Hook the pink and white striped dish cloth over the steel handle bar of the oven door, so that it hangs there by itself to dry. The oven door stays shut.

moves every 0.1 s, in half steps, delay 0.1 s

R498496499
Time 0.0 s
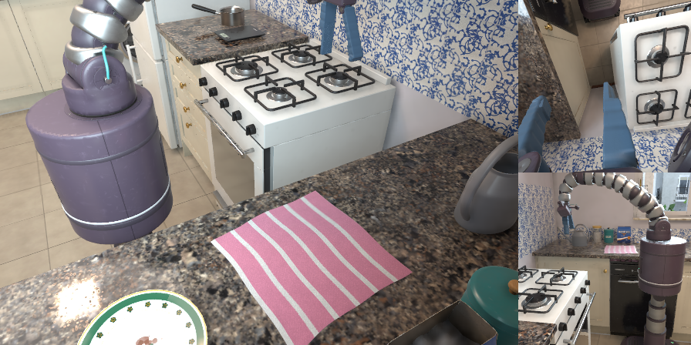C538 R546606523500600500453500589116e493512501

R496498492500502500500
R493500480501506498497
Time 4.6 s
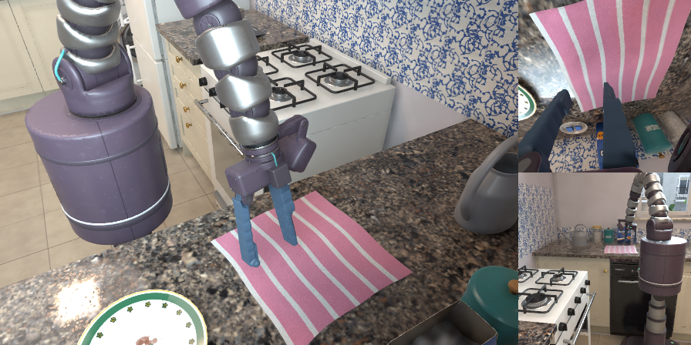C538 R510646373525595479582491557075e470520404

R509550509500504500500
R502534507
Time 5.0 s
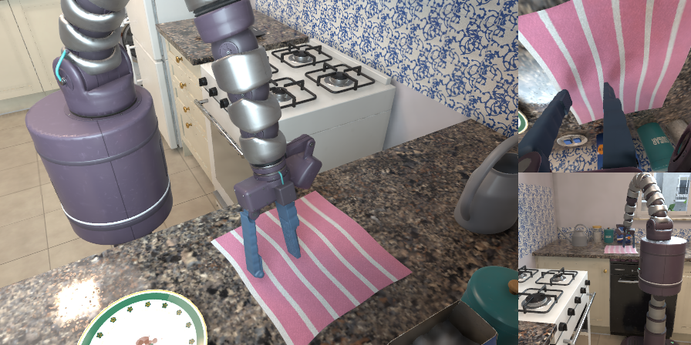C538 R512657375523595479583492555075e476527405

R497516500
R497508500
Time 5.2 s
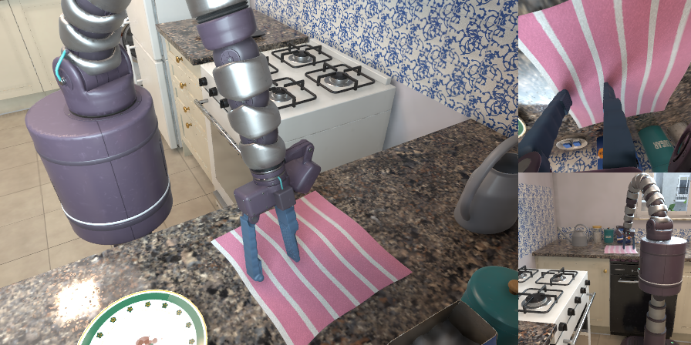C538 R512659375523595479583492555075e477529405

hold
hold
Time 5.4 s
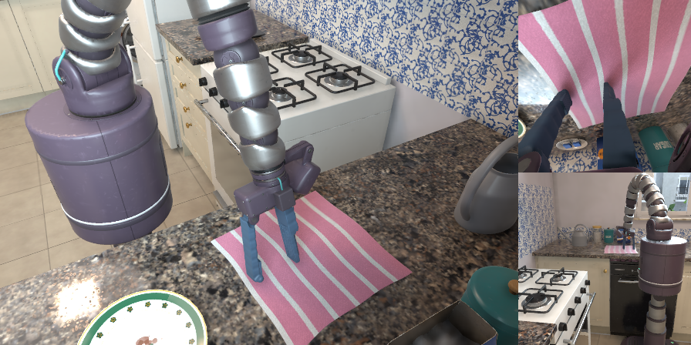C538 R512659375523595479583492555075e477529405

R499508502503500500488
R499506502505500504477
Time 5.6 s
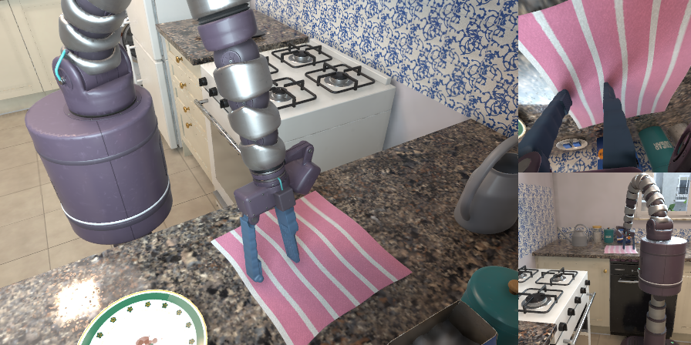C538 R512659375523595479583492555075e477529405

R500506503506500505500
R500506503509500501486
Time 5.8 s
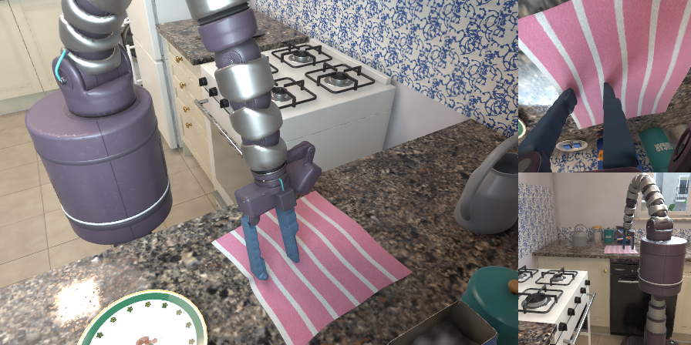C538 R512659375521596480584493554055e477529403

R500506503510500500500
R499506502511498498487
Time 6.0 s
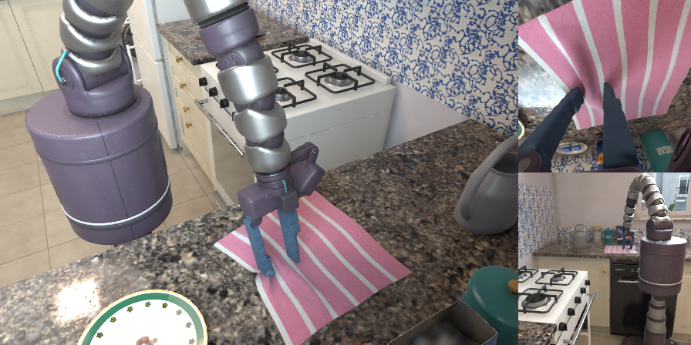C538 R512659375520597484584492554041e474529398

R500506503515498496500
R500506503519498494491
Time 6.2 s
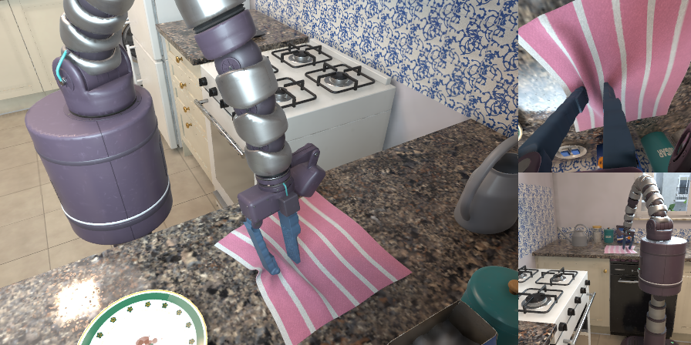C538 R512659375520597489583489554030e471530392

R500504503521498491500
R502504501520498490494
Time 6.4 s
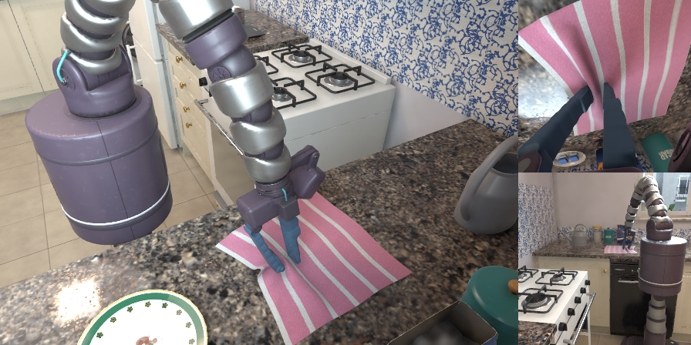C538 R512660375522597497583483554022e464533386

R500504503520496490500
R499504502521496488496
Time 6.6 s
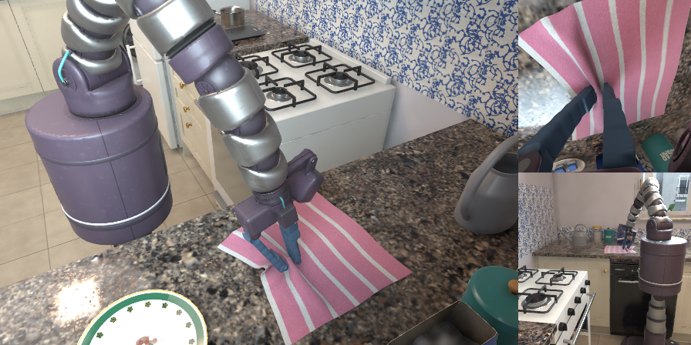C538 R512660375526597505581476553016e458537381

R499504502523496489500e460546476
R496504502523496489487
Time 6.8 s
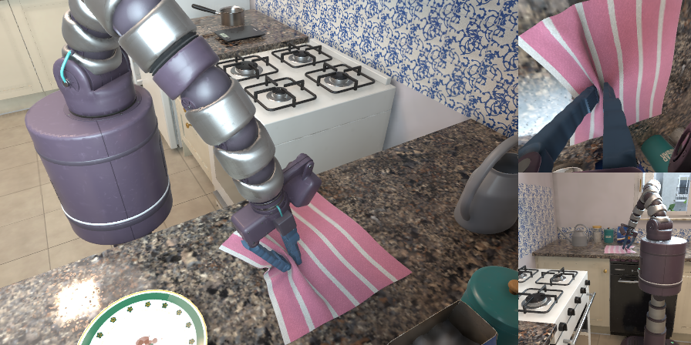C538 R512660375529595511580470552013e454539379

R498504503518496486500e476536482
R500502503512498484500
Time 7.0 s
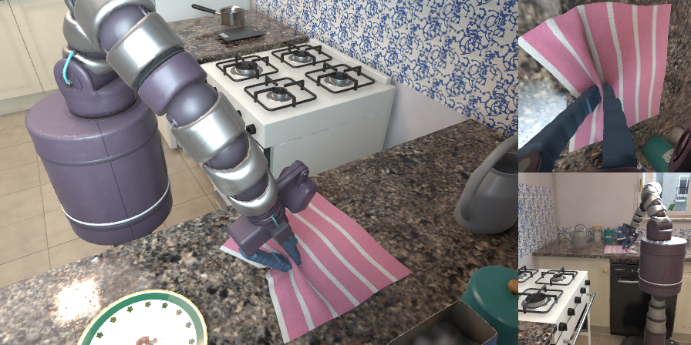C538 R512661375534591522577459549002e449545376

R500502500505500489500e487518488
hold
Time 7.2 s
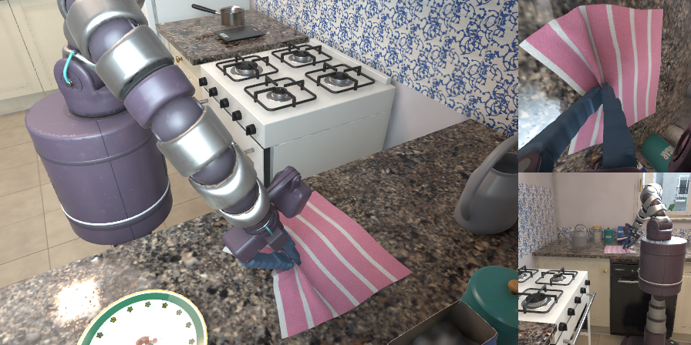C538 R512661375539588526574453548002e446547375

hold
hold
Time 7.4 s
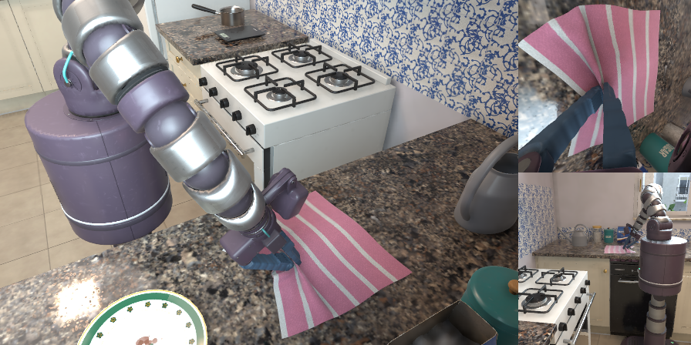C538 R512661375540588526574453548002e446547374

R499492504499500502500
R497480508496500502500e501476496
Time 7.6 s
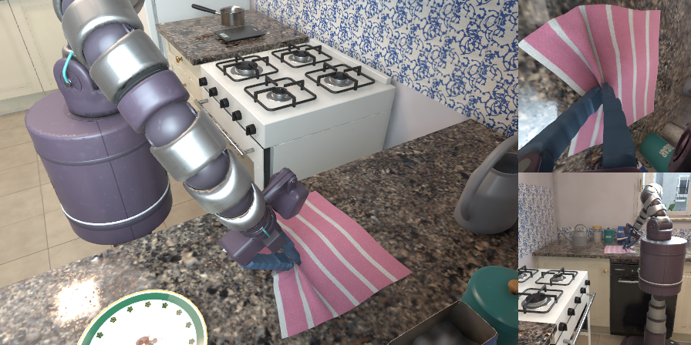C538 R512660375539588525574453548002e446546374

R492458514495502504500e499446494
R486438522494502505500
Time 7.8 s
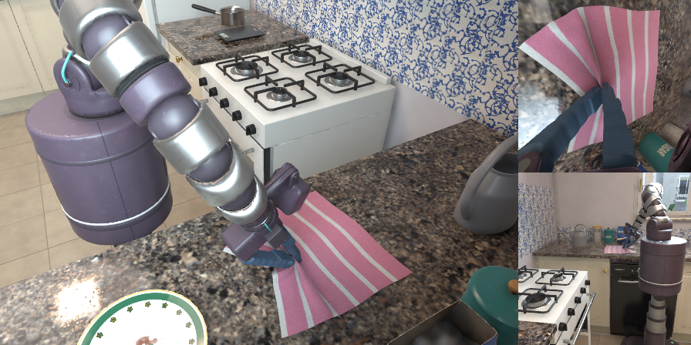C538 R512658376538589523575455549002e447544374

R483418527491500506500
R484404528490500507500
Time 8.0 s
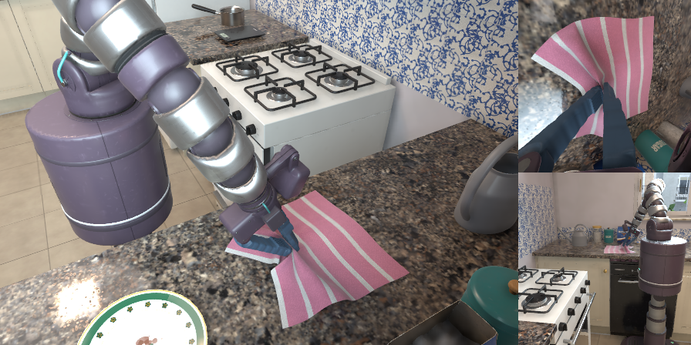C538 R510648379536592517577460550002e446530378

R483398530490500507500
R484392533489502509500
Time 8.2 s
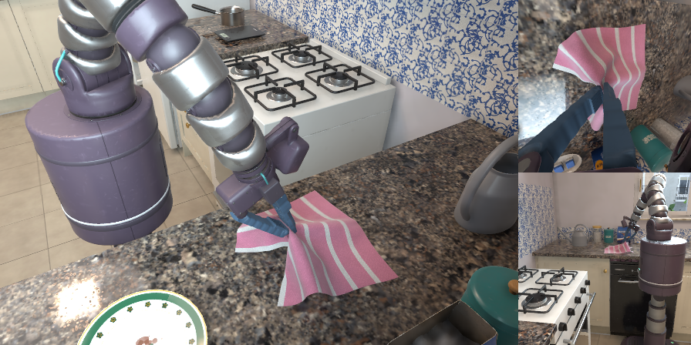C538 R509638382534593512578465552002e446518385

R481392533487502511500
R482394534489500512500
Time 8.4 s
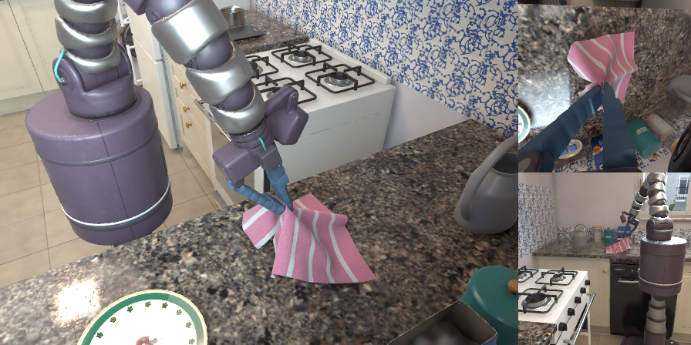C538 R507626386531595506580471553002e446507395

R484394535490500510500
R486398539490502510500
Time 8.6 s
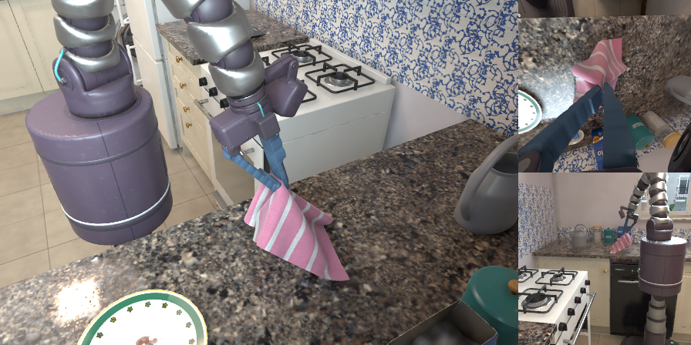C538 R505615390527596502581476554002e445497405

R484412553492502511500
R487428565495502511500
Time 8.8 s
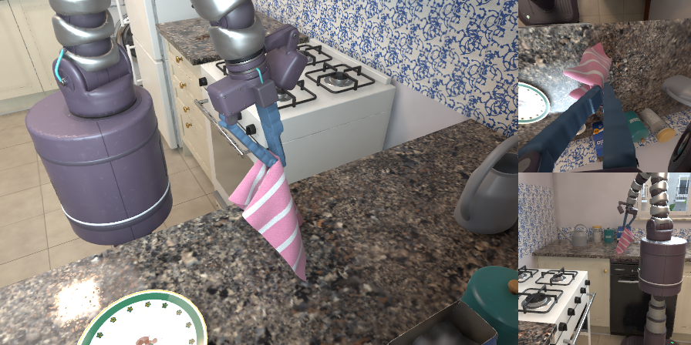C538 R503605395524597497582481553002e444490415

R486450581500502510500
R485464595504502508500
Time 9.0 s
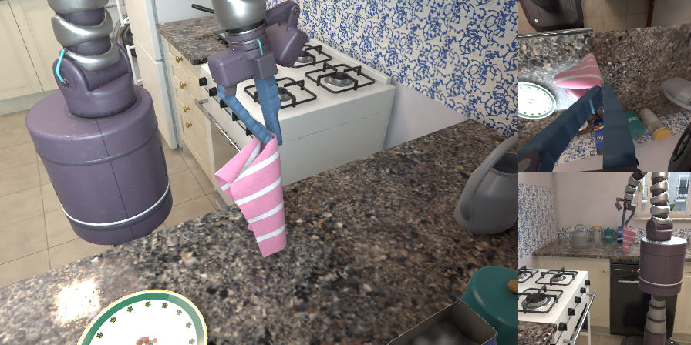C538 R502600403521598496584485553002e443486424

R484474607507500508500e500476574
R482484613509500509500e503482571
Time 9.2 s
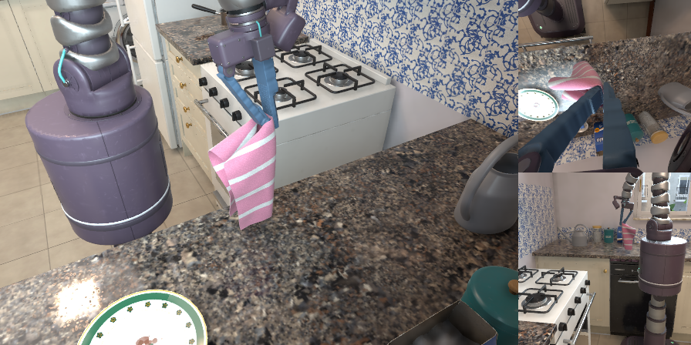C538 R500598414518598497584486552002e443483434

R481490615509502509500e497488565
R479494614510502507500
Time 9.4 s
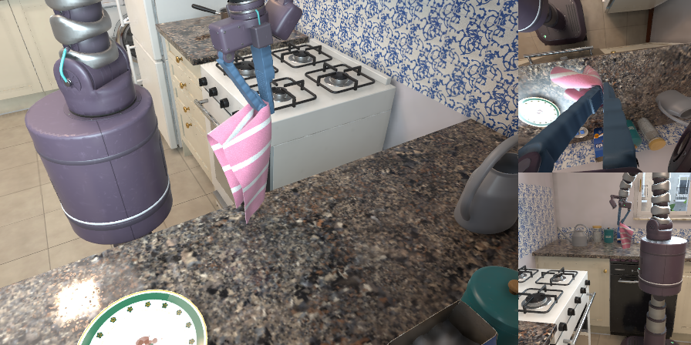C538 R498597427515599498585488551002e443482442

R478498615509502504500
R476502614509502504500
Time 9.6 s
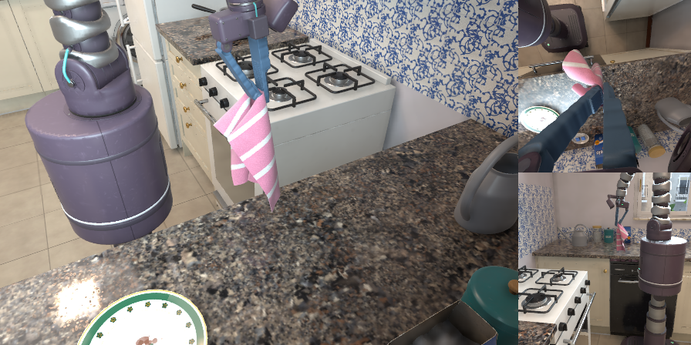C538 R496597439514599500586488550002e441481449

R475506613509500504500
R472510613509500504500
